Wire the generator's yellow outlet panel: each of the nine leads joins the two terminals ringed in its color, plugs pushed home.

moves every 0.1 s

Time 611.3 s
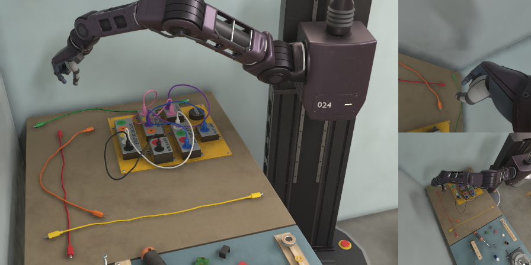C533 R408654556504599517404499528010t512523605i513555605m505537562r492534556l482533550e489594518

B491512518
B481524536
B471534552
B466540561
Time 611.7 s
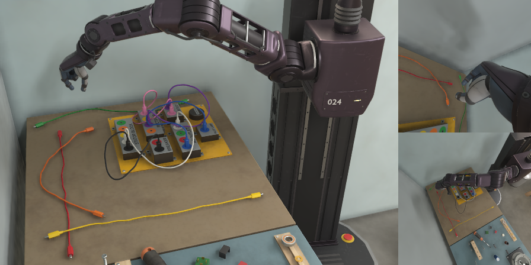C533 R418654546502598517402499519010t512523605i513555605m505537562r492534556l482533550e503593516

R502499502 B465541563
B470536555
B477528543
B488515524
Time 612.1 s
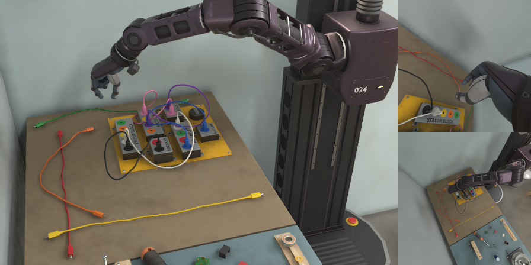C533 R437653534499599517400498504010t512523605i513555605m505537562r492534556l482533550e526594517

hold
hold
hold
hold
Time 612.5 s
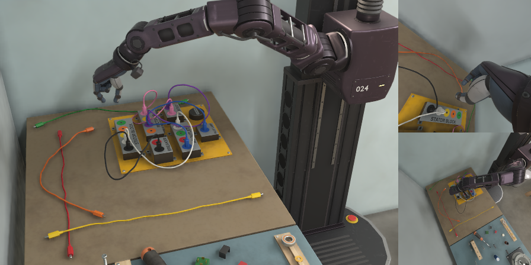C533 R439655531499598517400499502010t512523605i513555605m505537562r492534556l482533550e528594517

hold
hold
hold
hold
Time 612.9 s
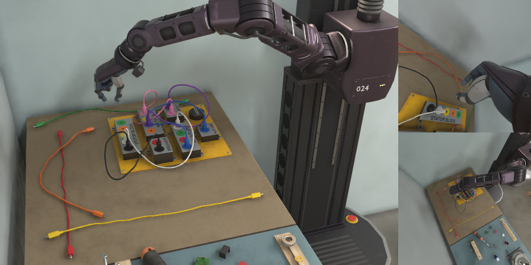C533 R440654531499599517400499502010t512523605i513555605m505537562r492534556l482533550e528594517

hold
hold
R504501504500499500500
R508504509500497500500
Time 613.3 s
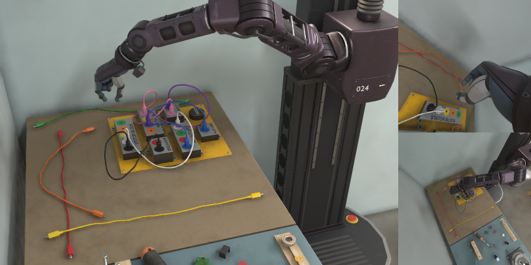C533 R440654532499599517400499501010t512523605i513555605m505537562r492534556l482533550e528593517

R514510519500494500500e502485515
R520515528500492500500e501479525
R525519535500490500500e500474538
R527520536500489500500e498473549
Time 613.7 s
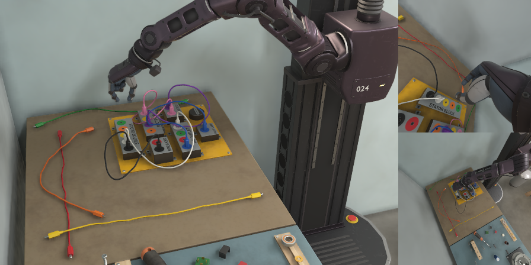C533 R448660542497599516401498490010t512523605i513555605m505537562r492534556l482533550e529585526

R525522533500490500500e495483540
R521523527501492500500e493496520
R517523522501493500500e492507501
R515525519501494500500e489516486
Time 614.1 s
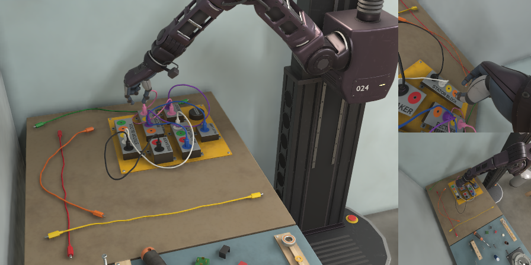C533 R455669553496599516402499479010t512523605i513555605m505537562r492534556l482533550e527581537

R515529519501494500500e485527476
R513530518501495500500e482532474
R510524514501496501500e485528481
R506514508e490518489
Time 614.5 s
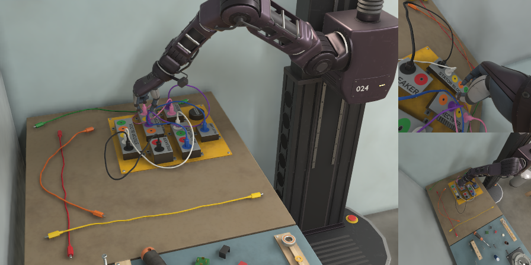C533 R459680559494598517404499473010t512523605i513555605m505537562r492534556l482533550e522591528

R504505504e495509496
R502501501
hold
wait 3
R502499499
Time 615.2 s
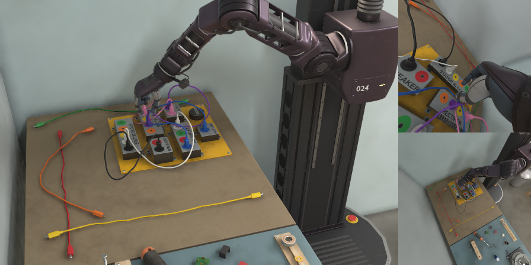C533 R460680560494598517404499473010t512523605i513555605m505537562r492534556l482533550e521593527

R502500498
hold
hold
hold
R501504500
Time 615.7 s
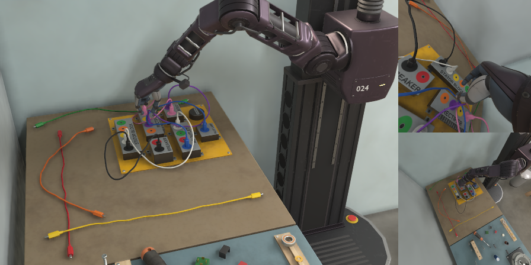C533 R460681559494598517404499473010t512523605i513555605m505537562r492534556l482533550e521593527

R501509500e494512495
R501517501e491520491
R501522501e489522493
R501522501e489519497
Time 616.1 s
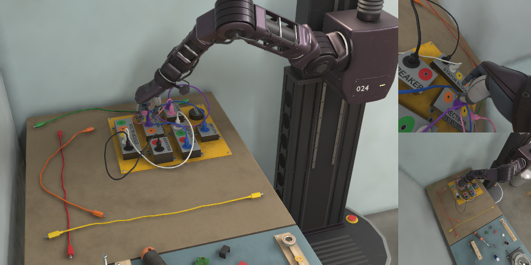C533 R460686560494598517404499473010t512523605i513555605m505537562r492534556l482533550e518599524

R501517501e491514500
R501511500e494510501
R501507500e496507501
Re498504501
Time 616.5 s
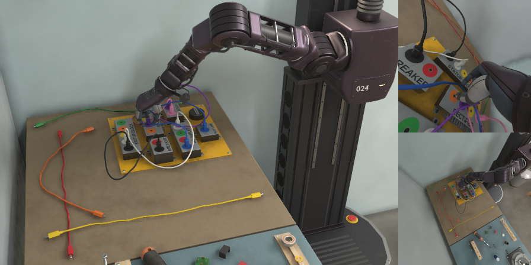C533 R460692560494598517404499473010t512523605i513555605m505537562r492534556l482533550e516603524

hold
hold
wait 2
Rt500506500i500495500
hold
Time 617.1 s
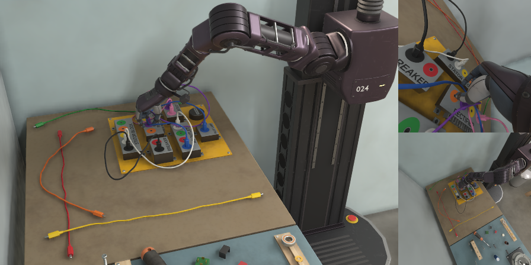C533 R460692560494598517404499473010t512523605i513555605m505537562r492534556l482533550e516604524

Ri500495500
Rt500505500i500495500
Rt500505500i500495500
Rt500505500i501495500
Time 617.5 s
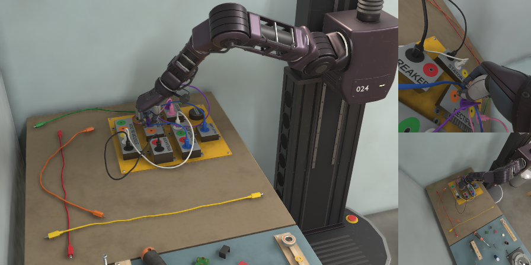C533 R460692560494598517404499473000t512531605i513548606m505537562r492534556l482533550e516604524

Rt500505500i501494500
Rt500502499i500497499
Rt501507498i501493498m500500499r500500499l500500499
Rt501512496i502488496m500500497r500500497l500500498
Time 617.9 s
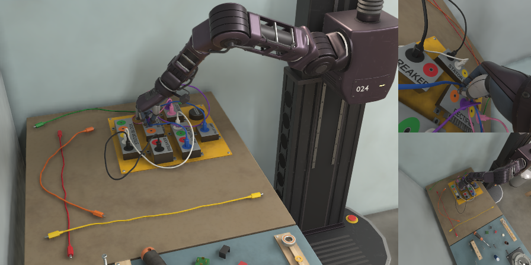C533 R460692560494598517404499473000t513534604i514544605m505537562r492534555l482533550e516604524

Rt501512496i502488496
Rm500500497l501500498
Rt501513495i502488495m500500497r500500498l501500498
Rt501516494i503485494r500500498
R502498499t502522491i504480490m500500497r500500498l500500498
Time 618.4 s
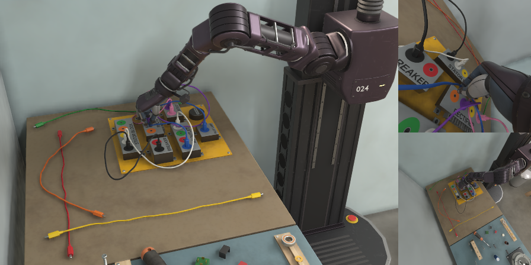C533 R460692560494598517404499473000t513534605i514543606m506537557r492534552l483533547e516604524

R502495499t502522490i504479489r499500498l500500498
R504489498500501500500t502522490m500500498r499500498
R505483498m500500498r500500498l500500498
R506479498499502500500r500501498
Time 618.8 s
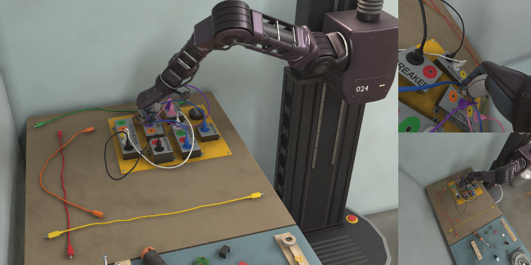C533 R461689559494598517403499474000t513536604i514543605m506537554r492534549l482533545e518601524

R506476498m500501498l500501499e512487494
R507475497500502500500r500501499l500501499e514490490
R508475497500503499500r500501499e515489490
R510476495500504499500l500501499e518485492
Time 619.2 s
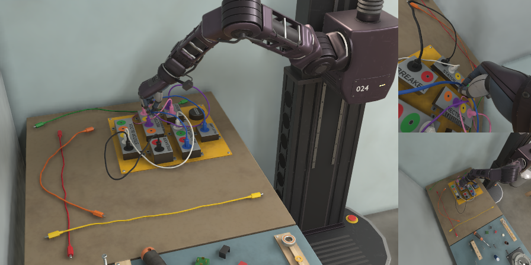C533 R462681558494599516403498476000t513536604i514543605m506538553r492535548l482534544e523596521

R514476493500506500500e521482493
R521477490500508500500r500501499
R526478488500510500500
R530479486500512500500
